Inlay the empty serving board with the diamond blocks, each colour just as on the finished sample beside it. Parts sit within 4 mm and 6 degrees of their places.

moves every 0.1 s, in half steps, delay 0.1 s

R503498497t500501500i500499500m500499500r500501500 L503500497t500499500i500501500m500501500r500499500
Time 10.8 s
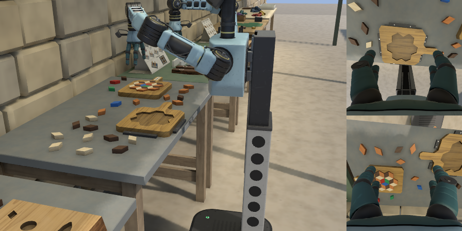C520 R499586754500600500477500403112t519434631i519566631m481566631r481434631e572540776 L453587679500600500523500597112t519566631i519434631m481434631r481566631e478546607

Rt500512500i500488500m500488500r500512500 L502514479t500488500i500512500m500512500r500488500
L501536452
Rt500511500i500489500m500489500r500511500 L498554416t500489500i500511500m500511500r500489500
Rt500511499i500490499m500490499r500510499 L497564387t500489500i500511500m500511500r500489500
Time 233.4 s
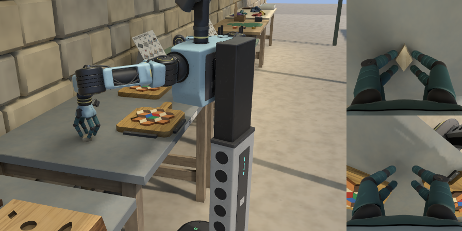C520 R506635759500600499521499402031t519476631i519523631m481523631r481476631e582580748 L403655625500600500589500454027t518522631i519479631m481479631r481521631e427579555

hold
hold
hold
hold
hold
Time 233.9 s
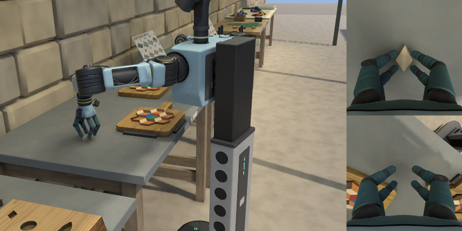C520 R507635761500600500521500402031t519476631i519523631m481523631r481476631e582580747 L402656625500600500589500454027t518522631i519479631m481479631r481521631e427579555

hold
R500498497 L500500497
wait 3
L501500499500502500500t500495500i500505500m500505500r500496500
L501502499500506500500
Lt500495500i500505500r500496500
Lt500495500i500505500m500505500r500496500
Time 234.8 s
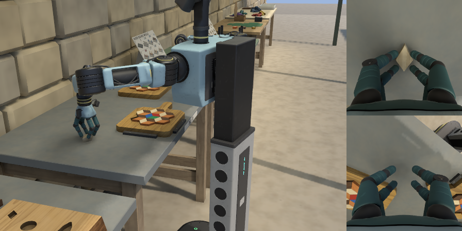C520 R507635761500600500521500402031t519476631i519523631m481523631r481476631e582580747 L402656625500600500588500452020t518518631i519482631m481482631r481519631e427579555

Lt500495500i500505500m500505500r500496500
Lt500499500i500505500m500505500r500496500
Li500499500m500499500r500496500
L501500499t500498499i500502499m500502499r500499500
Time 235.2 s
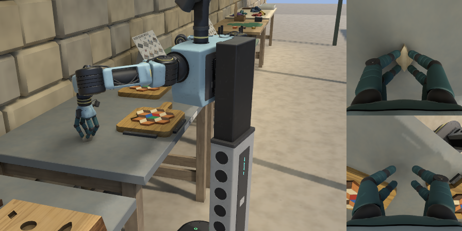C520 R507635761500600500521500402031t519476631i519523631m481523631r481476631e582580747 L402656625500600500587500452015t518516631i519484632m481485631r481515631e427579555

Lt500492497i500510496m500509496r500493497
L501498499
L501488499r500493497
L503476500m500506498r500495498
L508454506500498500500t500495498i500508497m500508497r500493497
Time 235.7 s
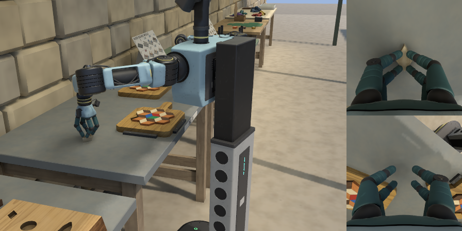C520 R507635761500600500521500402031t519476631i519523631m481523631r481476631e582580747 L402655625500600500587500452006t518512630i519489630m481489630r481512630e427578555

L519436517500496500500t500494498i500509497m500509497r500492497
L540432536500494500500i500510496m500510496r500491496
L559438557500492500500t500493497i500511495m500511495r500490496
R501500499 L580458576500490500500t500492497i500513494m500513494r500488495
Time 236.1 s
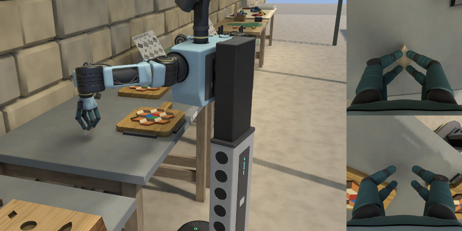C520 R507635761500600500521500402031t519476631i519523631m481523631r481476631e582580747 L407645629500600500589500454006t519511630i519489630m481489630r481512630e426576557

L593478589500490500500e473482573
L602492596501490499500t500490496i500515493m500515493r500486494e472482590
L605498599501488499500i500516492m500516492r500485493
L605500599501488499500
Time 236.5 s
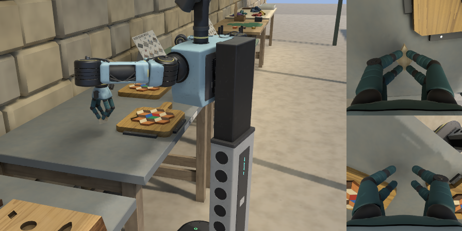C520 R507635761500600500521500402031t519476631i519523631m481523631r481476631e582580747 L422641644499600500591500459006t519511630i519489630m481489630r481512630e422573571

L604500597501488499500
L598504592501490499500
L590510583501490499500
L572516567501492499500
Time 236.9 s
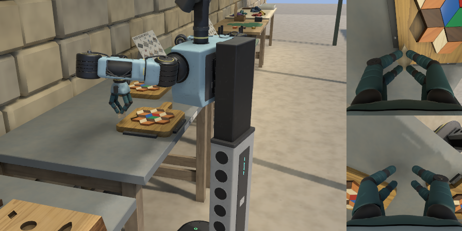C520 R507635761500600500521500402031t519476631i519523631m481523631r481476631e582580747 L440641661499600499594500466005t519511630i519489630m481489630r481512630e420572591

L553518547
L532514525
L514506509503498500500
hold
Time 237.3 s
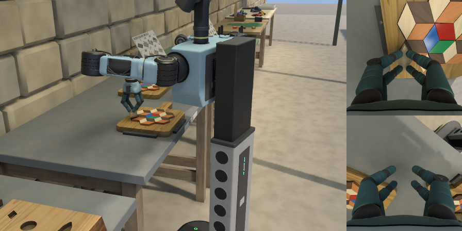C520 R507635761500600500521500402031t519476631i519523631m481523631r481476631e582580747 L449644670500600499595500469005t519511630i519489630m481489630r481512630e421574600

hold
hold
hold
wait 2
L499500496
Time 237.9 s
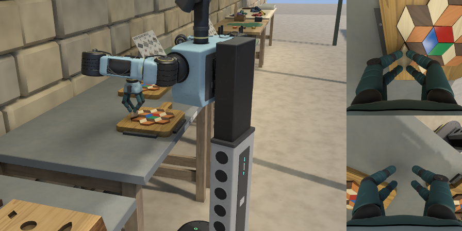C520 R507635761500600500521500402031t519476631i519523631m481523631r481476631e582580747 L449644670500600500595500469005t519511630i519489630m481489630r481512630e421574600

hold
hold
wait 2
L500502497500502500500
L500504497
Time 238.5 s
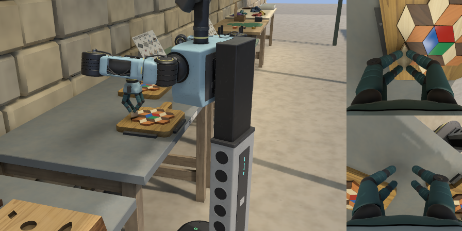C520 R507635761500600500521500402031t519476631i519523631m481523631r481476631e582580747 L449644670500600500595500469005t519511630i519489630m481489630r481512630e421574599

L500508497
L500512497500502500500
L500514497
L503512497
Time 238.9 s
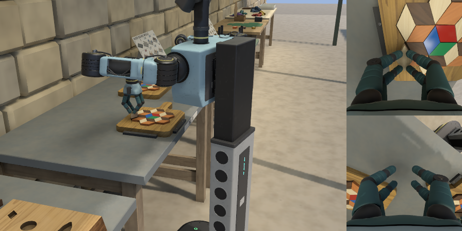C520 R507635761500600500521500402031t519476631i519523631m481523631r481476631e582580747 L448646669500600500595500468005t519511630i519489630m481489630r481512630e421575600

L507508496
L507506496
L504508496
L502510496
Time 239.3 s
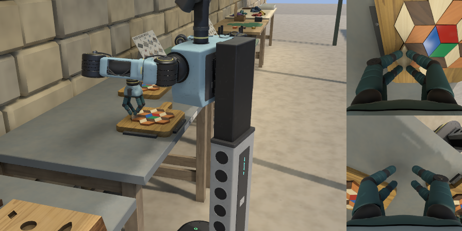C520 R507635761500600500521500402031t519476631i519523631m481523631r481476631e582580747 L449648669500600500595500468005t519511630i519489630m481489630r481512630e421576600

L500512497e501498504
L499512496
L499510496
hold
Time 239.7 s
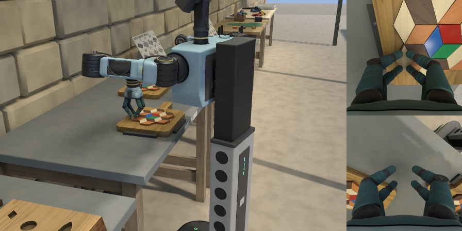C520 R507635761500600500521500402031t519476631i519523631m481523631r481476631e582581747 L449650669500600500595500468005t519511630i519489630m481489630r481512630e421576600

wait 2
L500500497
L500502497t499495497i500510495m500510495r500490495
Lt499509501i500494500m500494500r500505500
L500498497t499519501i500480501m500480501r500518501
